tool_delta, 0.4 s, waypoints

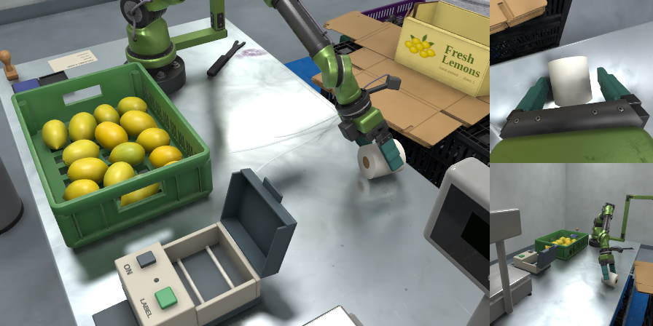R 285 655 756, 52 84 -14, 31 -34 -89, 94. Camera 701, 0 67 75, 100 0 0

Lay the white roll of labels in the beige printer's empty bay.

R500500500500500500467
